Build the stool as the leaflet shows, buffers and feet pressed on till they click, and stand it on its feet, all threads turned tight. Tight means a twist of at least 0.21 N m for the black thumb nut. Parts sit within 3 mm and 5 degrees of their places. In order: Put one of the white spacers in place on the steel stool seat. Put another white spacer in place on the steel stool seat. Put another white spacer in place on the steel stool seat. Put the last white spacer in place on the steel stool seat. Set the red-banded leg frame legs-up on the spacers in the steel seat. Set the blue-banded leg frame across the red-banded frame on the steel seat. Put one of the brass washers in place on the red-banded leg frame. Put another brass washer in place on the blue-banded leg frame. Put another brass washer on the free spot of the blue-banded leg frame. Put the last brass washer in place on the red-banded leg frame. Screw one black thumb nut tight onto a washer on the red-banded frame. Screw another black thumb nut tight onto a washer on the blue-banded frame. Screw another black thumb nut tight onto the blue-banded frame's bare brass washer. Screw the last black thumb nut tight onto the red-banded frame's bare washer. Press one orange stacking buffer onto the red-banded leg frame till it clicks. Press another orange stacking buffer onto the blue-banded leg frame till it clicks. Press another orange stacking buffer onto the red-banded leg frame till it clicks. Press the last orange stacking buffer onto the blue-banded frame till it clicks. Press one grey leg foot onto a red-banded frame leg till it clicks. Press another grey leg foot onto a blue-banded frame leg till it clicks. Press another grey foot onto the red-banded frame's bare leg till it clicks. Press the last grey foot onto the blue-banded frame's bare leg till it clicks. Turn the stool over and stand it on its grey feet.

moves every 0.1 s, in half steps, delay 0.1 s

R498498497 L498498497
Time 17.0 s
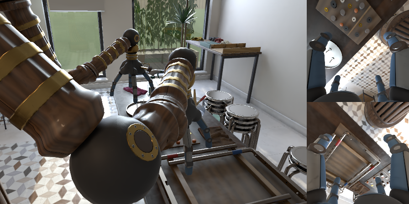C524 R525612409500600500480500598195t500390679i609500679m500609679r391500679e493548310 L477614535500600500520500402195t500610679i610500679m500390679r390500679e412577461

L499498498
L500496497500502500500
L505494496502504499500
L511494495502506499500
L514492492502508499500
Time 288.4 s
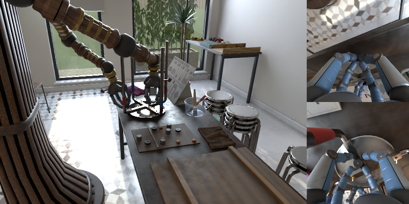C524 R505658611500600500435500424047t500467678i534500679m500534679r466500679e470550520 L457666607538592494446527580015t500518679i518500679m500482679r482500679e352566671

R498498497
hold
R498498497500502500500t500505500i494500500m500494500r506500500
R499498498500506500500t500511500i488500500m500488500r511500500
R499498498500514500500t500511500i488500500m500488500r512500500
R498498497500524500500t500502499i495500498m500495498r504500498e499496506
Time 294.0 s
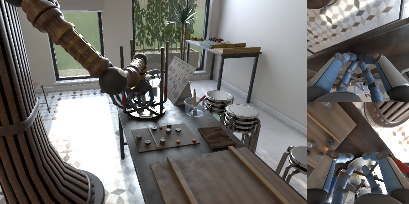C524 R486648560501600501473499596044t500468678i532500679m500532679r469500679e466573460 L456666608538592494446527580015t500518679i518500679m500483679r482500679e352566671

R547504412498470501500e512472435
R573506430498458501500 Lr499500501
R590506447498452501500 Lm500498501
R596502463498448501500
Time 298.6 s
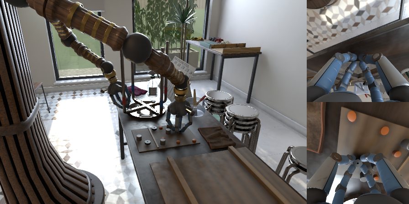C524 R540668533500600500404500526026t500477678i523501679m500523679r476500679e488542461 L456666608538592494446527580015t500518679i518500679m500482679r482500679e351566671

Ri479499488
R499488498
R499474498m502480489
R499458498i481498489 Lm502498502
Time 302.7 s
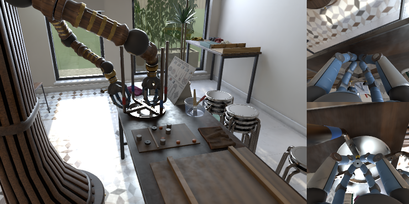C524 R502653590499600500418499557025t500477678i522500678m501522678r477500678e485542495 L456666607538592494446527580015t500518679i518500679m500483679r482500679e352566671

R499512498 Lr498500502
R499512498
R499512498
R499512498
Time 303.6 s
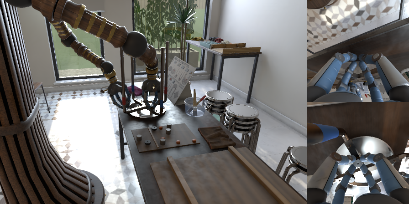C524 R502657590499600500418499557025t500478677i522500678m501522678r478500678e484545496 L456666608538592494446527580016t500518679i518500679m500481679r482500679e352566671

R502502496500510497500
R502502496500518500500e497500507 Lm500499501r498501502
R500502497500532500500 Lm500500501
R500502497500560500500e482534496
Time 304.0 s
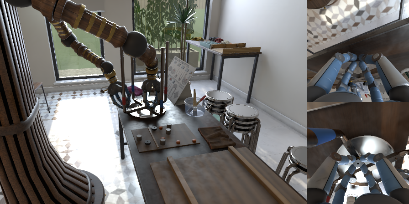C524 R502657590500600500425500566025t500478677i523500678m501522678r478501678e484545496 L456666608538592495446527580016t500518679i518500679m500481679r482499679e352566671

R500500497500584500500
R500500497500594500500
R500502497499596498500
R500502497499596498500e484522499 Lr497501501
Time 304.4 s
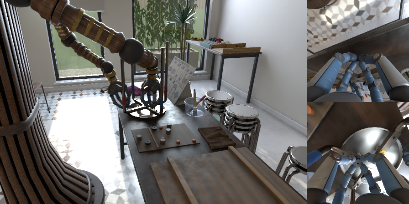C524 R502657590499600500487500599025t500478677i523500678m501522678r478501677e480553494 L456666608538592495446527580016t500518679i518500679m500482679r483500679e352566671

R500500497502596499500t500513493i479499489m499481490
R500500497502598499500
R500500497500596500500e485520503
R500502497500596500500
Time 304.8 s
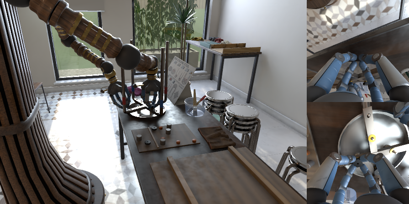C524 R502657590500600501550500586025t500478677i523500678m501522678r478501677e477557493 L456666607538592494446527580015t500518679i518500679m499482679r482500679e352566671

R500502497499596498500 Lr498501501
R500500497500596500500e481522504
R500500497500598500500 Lm501500500
R500500497499600498500e481522504
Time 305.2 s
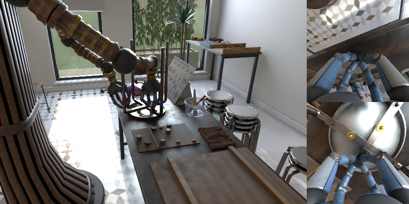C524 R502657590499600500598500520025t500477677i523500678m501522678r478500678e472563493 L456666607538592494446527580015t500518679i518500679m500482679r482500679e352566671

R500500497499600498500
R500500497502600499500
R500500497502600499500e477522506
R500500497499600498500 Lm501499500
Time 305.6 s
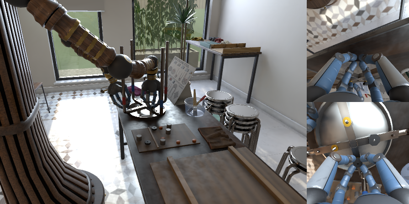C524 R502657590500600500584500445025t500477677i522500678m500522678r478500678e467569493 L456666607538592494446527580015t500518679i518500679m500482679r482500679e352566671

R500500497499600498500e479518512
R500500497500600500500
R500500497500600500500
R500500497500578497500e484512509
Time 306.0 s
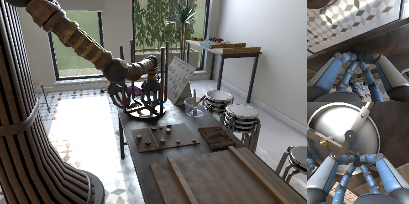C524 R502657590499600500521500402025t500477677i522500678m500522678r477500678e461574495 L456666608538592494446527580016t500518679i518500679m500482679r482500679e352566671

R500500497500536497500m502481490
hold
R500500497 Lm500500501
hold
R499498498500500500500
hold
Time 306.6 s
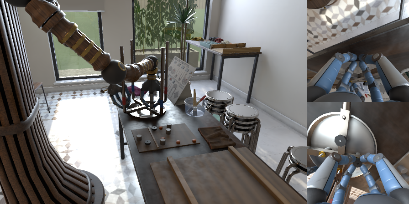C524 R502657590500600500505500400025t500477677i522500678m500522678r477500678e461574495 L456666607538592494446527580015t500518679i518500679m500483679r482500679e352566671

hold
hold
R500500497500496500500t500508496i488499494m501488495r513501494
R500500497500490500500t500501499i498500499m500498499r502500499 Lm500498500
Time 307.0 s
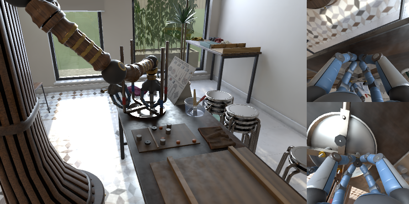C524 R502657590500600500505500400025t500477677i522500678m500522678r477500678e461574495 L456666607538592494446527580015t500518679i518500679m500483679r482500679e352566671

R500500497500480500500t500499500i501500500m500501500r499500500
R500502497500466500500t500499500i501499500m501501500r499501500 Lm500498501
R499500496500438500500t500498500i502499500m501502500r499501500 Lm500499501
R498498497500412500500t500498500i503500500m501503500r498501500e525478494 Lr498501502
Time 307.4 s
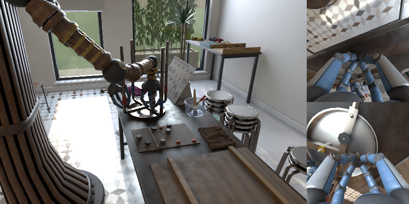C524 R502657590500600500527499404029t500475678i523500678m500524678r475500679e462574495 L456666608538592494446527580015t500518679i518500679m500482679r482500679e352566671

R499498498500400500500t500492500i509500500m500509500r493500500
R500498497501398502500t500492500r493500500
R499498498501400502500t500494501i507500501e526472499
R499498498501402502500t500498501m500503501r497500501
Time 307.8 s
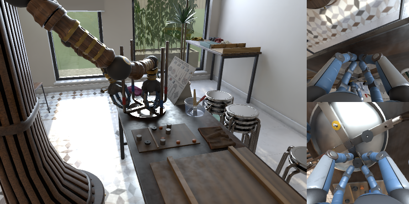C524 R502658590500600500586500449044t500467678i531500678m500531678r469500678e467569493 L456666608538592494446527580015t500518679i518500679m500482679r483500679e352566671

R500498497500404500500
R499498498500404500500r499500500e522472504
R499498498500404500500m500501500
R500496497500404500500r499500500
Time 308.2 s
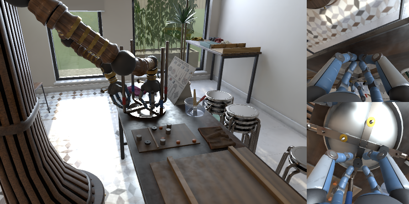C524 R502657590501600500597499522047t500466679i533500679m500533679r467500679e472564492 L456666608538592495446527580015t500518679i518500679m500482679r483500679e352566671

R498498497500404503500e520472508 Lm499499500
R499498498500404503500 Lr497502501
R500498500500402500500
R499498498500402500500e516474508
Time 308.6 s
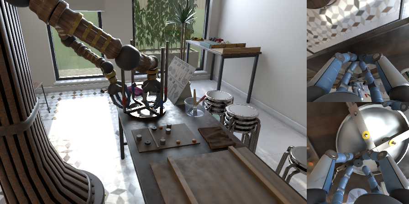C524 R502658590500600500548500588048t500466679i533500679m500534679r466500679e477557493 L457666608538592495446527580016t500518679i518500679m500482679r482500679e352566671

R499496498500404500500
R499498498500404500500 Lm500499501
R498500497500404500500e513476511
R498498497500404500500
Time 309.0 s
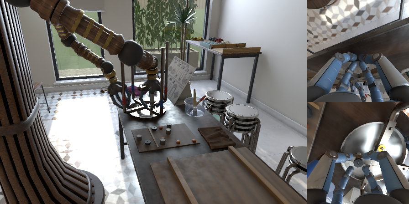C524 R502657590500600500484500599048t500466679i533500679m500534679r466500679e479553494 L456666607538592494446527580015t500518679i518500679m500482679r482500679e352566671

R500496497500404500500 Lm500499501
R499498498501406502500e512476513
R499498498500416500500e514468517
R499498498500452500500
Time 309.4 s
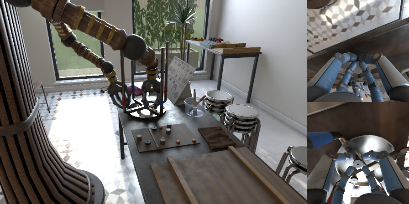C524 R502657590500600500418500557048t500466679i533500679m500534679r466500679e483546496 L456666607538592494446527580015t500518679i518500679m499482679r482500679e352566671

hold
hold
R500498497i499500500m500499500r501500500 Lm501499501r498501502
R500500497500504500500t500506500i494500500m500494500r506500500
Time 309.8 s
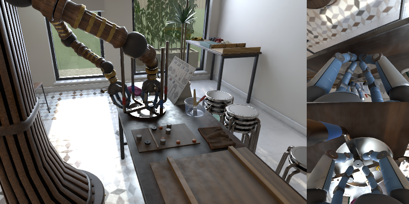C524 R502657590500600500414500552048t500466679i533500679m500534679r466500679e484545496 L456666607538592494446527580015t500518679i518500679m499482679r482500679e352566671

R499500498500508500500t500512500i488500500m500488500r512500500
R499498498500518500500t500512500i488500500m500487500r512500500
R499498498500532500500t500503499i495500498m500495498r505500498
R497500500500560500500t500506496i490500494m500489494r511500494e474546491
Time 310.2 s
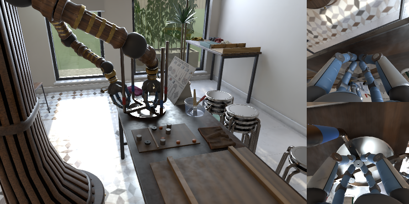C524 R502657590500600500420500561027t500478679i524500680m501525680r477500680e483546496 L456666608538592494446527580015t500518679i518500679m500482679r482500679e352566671

R499500498500586500500t500511494i482501490m499482490r517500490e463564487
R499498496500596500500t500513493i478501488m499479488r520500489
R499498496499596498500i480501489m500480489 Lr497501501
R500498497499596498500
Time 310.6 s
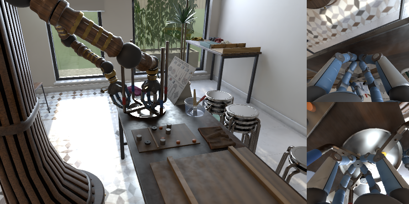C524 R502658590499600500482500598024t500479677i522500678m500523678r478500677e477557493 L456666608538592494446527580015t500518679i518500679m500482679r482500679e351566671

R500496497500598500500e484522502 Lm501498500
R499496498502598499500
R500498497500596497500
R500498497500596500500e482518506
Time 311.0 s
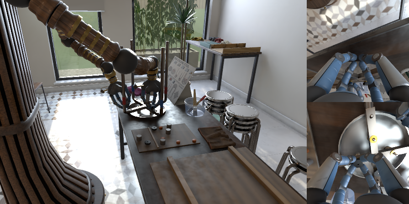C524 R502658590500600500547500588024t500479677i522499678m501522678r479500677e474562492 L457666608538592494446527580016t500518679i518500679m500482679r482500679e352566671

R500496497500598500500 Lm501499501
R500496497499598498500
R500496497499596498500e481520508
R500496497500598500500
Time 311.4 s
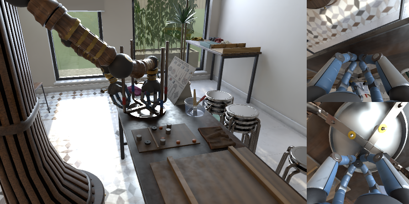C524 R502658590500600500597500524024t500478677i522499678m501522678r479499677e468568493 L456666608538592494446527580016t500518679i518500679m500482679r482500679e352566671

R500496497502600499500
R500496497500600497500e480516510 Lm500500501
R500496497499602498500
R500496497500602500500
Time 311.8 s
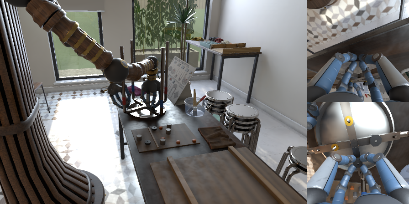C524 R502658590500600500585500448024t500478678i522499678m501522678r479499677e462573494 L456666607538592494446527580015t500518679i518500679m500482679r482500679e352566671

R500496497500602500500e479516512 Lr498501501
R500496497499602498500m501482490r519502489 Lm501499500
R500496497499602498500 Lr499501501
R500496497500582497500e485510511
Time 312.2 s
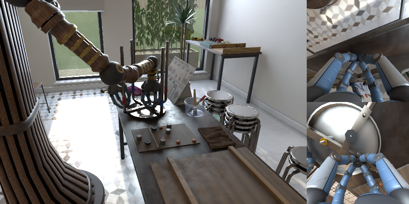C524 R502658590499600500532500405024t500478678i522499678m500522678r478499678e458576496 L456666607538592494446527580015t500518679i518500679m500482679r482500679e352566671

R500496497500540497500
hold
hold
R499498498500500500500
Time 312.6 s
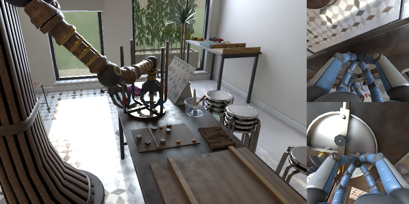C524 R502658590500600500505500400024t500478678i522499678m500522678r478499678e455578496 L457666608538592494446527580016t500518679i518500679m500482679r482500679e352566671

Lr498502501
hold
Lm500501500
R499498498500500500500
hold
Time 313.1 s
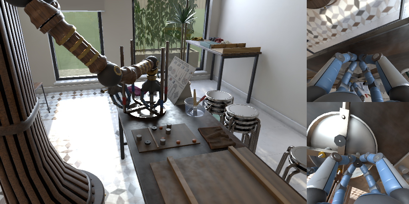C524 R502658590500600500503500400024t500478678i522499678m501522678r478499678e455578497 L457666607538592494446527580015t500518679i518500679m500482679r482500679e352566671

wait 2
Lm499500500r499502501
R500498497500496500500t500507497i490501495m501491496r510501495
R500496497500490500500t500499500i499500500m500499500r501500500 Lm499499500
R500496497500482500500i501500500m500501500r499500500
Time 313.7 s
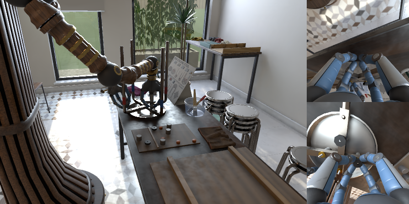C524 R502658590500600500505500400025t500477678i522499678m500522678r478499678e455578497 L457666608538592494446527580015t500518679i518500679m500483679r482500679e352566671

R500498497500474500500t500499500i502500500m501501500r499501500
R499498498500452500500t500499499i502500499m501502499r499501499 Lm500499501
R499498498500422500500t500498499i503500500m500503500r498501499e522482496 Lr498502502
R499498498500402500500t500491500i508500500m500509500r491501499
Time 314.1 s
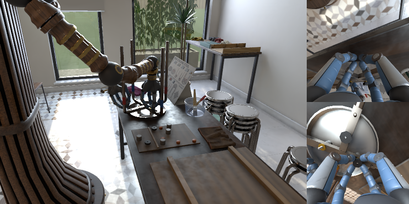C524 R502658590500600500534500406029t500475678i524499678m501524678r475499678e457577496 L457666608538592494446527580015t500518679i518500679m500483679r483501679e352566670

R499498498500398500500t500491501i508501501r491501501e528476495 Lr498501502
R499498498500398500500t500494501m500507501
R500498497501398502500t500499501 Lr497501501
R497498500501398502500i502500500e526474496
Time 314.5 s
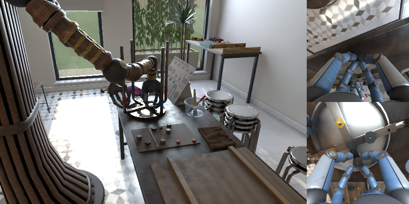C524 R502658590501600499591499458047t500466679i532500678m500532678r467500679e462573494 L457666608538592495446527580015t500518679i518500679m500482679r483501679e352566671

R498498497500400500500
R500498497500400500500i501500500
R497498500501402502500e526472501
R499496498501404502500 Lr497500502
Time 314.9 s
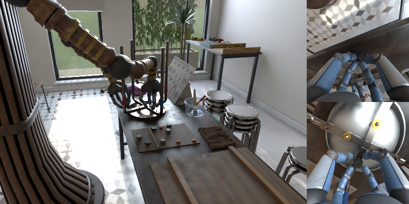C524 R502658590501600500594499535047t500467679i534500678m501533679r466500679e467568493 L456666607538592494446527580015t500518679i518500679m499483679r482501679e352566671

R500498497500404500500 Lm501498501
R499498498500402500500e522474506
R500496497498402501500
R500498497498404501500
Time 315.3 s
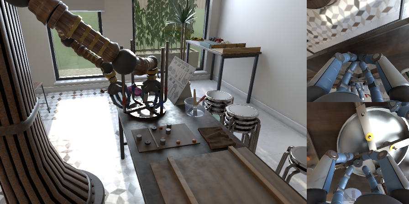C524 R502657590500600500535500594047t500467679i534500678m501533679r466500679e474561493 L456666608538592494446527580015t500518679i518500679m499482679r483500679e352566671

R499500498501404502500e517474507
R498498497501404502500
R498496497500404500500
R499498498500404500500e515474511 Lr496500501
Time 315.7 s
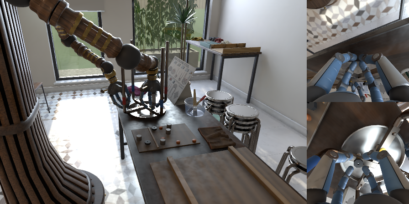C524 R502658590500600500471500596047t500467679i534500678m501533679r466500679e477557493 L456666608538592494446527580015t500518679i518500679m500482679r483500679e352566671

R499498498500404500500 Lm502498500
R499498498500408500500
R499498498500440500500
Lm501499501
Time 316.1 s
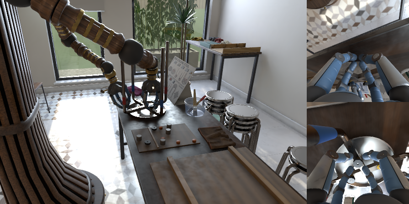C524 R502658590500600500416500554047t500467679i534500678m501533679r466500679e480552494 L456666608538592494446527580016t500518679i518500679m500482678r482500678e352566671

R498498497 Lr496500502
Lm501499502
Lr497500503
hold
Rt500506500i496500500m500495500r505500500
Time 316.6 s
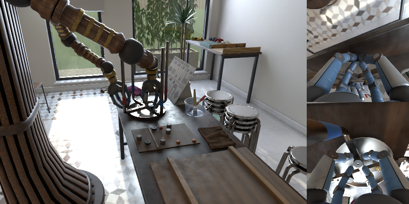C524 R502657590500600500414500552047t500467679i534500678m500533679r466500679e480552494 L456666607538592494446527580015t500518679i518500679m500483679r482500679e352566671

R499500498500504500500t500511500i490500500m500489500r510500500
R499500498500514500500t500512500i489500500m500488500r512500500
R500500497500524500500t500506500i490500500m500494500r506500500e498500504 Lm500498501
R500498497500542500500i495500500m500495500r506500500e487518499
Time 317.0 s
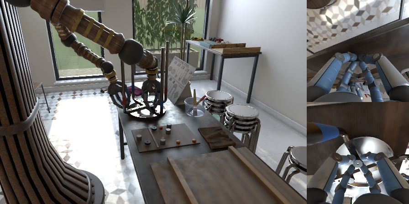C524 R502658590500600500418500558027t500477680i525500679m501524680r476500679e480552494 L456666608538592494446527580015t500518679i518500679m501483679r483500679e351566671

R499498498500570500500t500504498i497500498m499494497r504500498
R499500498500592500500t500509495i489501493m498486492r512500493 Lm500498500r496499501
R499500498502598499500t500515492i482501489m498479488r519500489
R499498498502598499500t500516491i479501488m498477486r521500488
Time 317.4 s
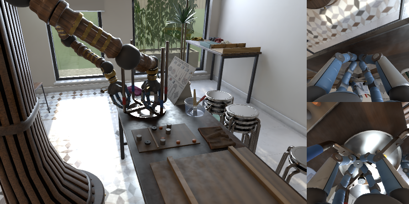C524 R502658590500600500472500596024t500479679i522499678m501523679r478500678e475559493 L456666608538592494446527580016t500518679i518500679m500482679r482500679e352566671

R499496498500600500500m498477487
R499496498500600500500r520500489
R499496498500598500500i480502489e481520504 Lr497500502
R499496498500598500500 Lm500499501
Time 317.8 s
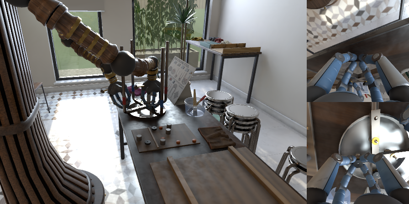C524 R502658590499600500538500592024t500479679i522499678m501522679r478500678e471564493 L456666608538592494446527580016t500518679i518500679m500482679r482500679e352566671

R499496498499598498500
R500496497500598497500e480520507
R500496497502598499500
R500496497500600500500
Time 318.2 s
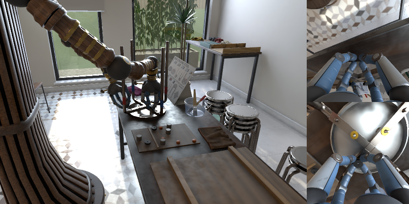C524 R502658590500600500592500540024t500479679i522499678m501522679r478500678e466569493 L456666608538592494446527580016t500518679i518500679m500482679r482500679e352566671

R500496497500600500500e479516512 Lm500499501
R500496497499598498500
R500496497499598498500
R500496497500598497500e480516510
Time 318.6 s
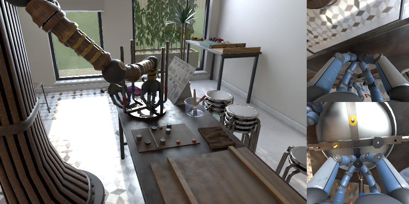C524 R502658590499600500590500456024t500479679i522499678m501522679r478500678e459575495 L456666608538592494446527580016t500518679i518500679m500482679r482500679e352566671

R500496497500598497500 Lr498501502
R500496497500598500500
R499496496500598500500e482510513
R498496497499598498500
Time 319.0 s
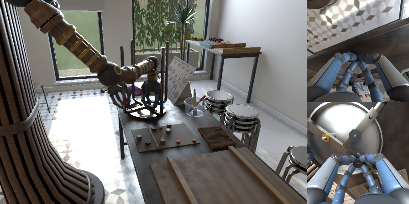C524 R502658590499600500543500410023t500479679i522499678m501522679r478499678e455578497 L456666608538592494446527580016t500518679i518500679m500482679r482499679e352566671

R498496497499580498500 Lm499500500r497501501
R498496497499540498500
hold
Lr498501501
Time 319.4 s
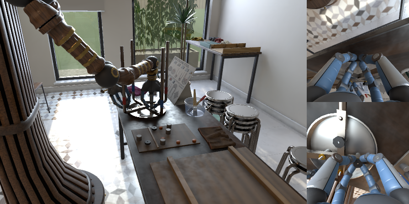C524 R502658590500600500498500400023t500479679i522500678m501522679r478499678e452580499 L456666608538592494446527580016t500518679i518500679m500482679r482500679e352566671

hold
R499498498500500500500
Lr498502501
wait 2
R499498498500500500500
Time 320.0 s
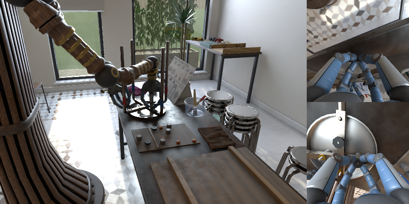C524 R502658590500600500497500400023t500479679i522500678m500522679r478500678e452580499 L456666607538592494446527580015t500518679i518500679m500482679r482500679e352566670

hold
hold
Lr499502501
Rt500511495i486501493m499482491r516501492
R498496497500494500500t500504498i495500497m500494497r505500497
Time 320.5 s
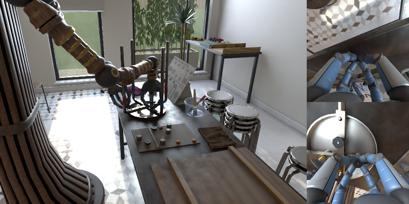C524 R502658590500600500497499400023t500479679i522500678m500522679r478500678e452580499 L456666607538592494446527580015t500518679i518500679m500482679r482500679e352566670

R498496497502488499500t500499500i501500500m500501500r499500500 Lm500499500
R498496497502478499500t500499500i501500500
R498496497500466500500t500498500i501500500m500501500r499500500
R499498498500440500500t500498499i502500499m500502499r498500499
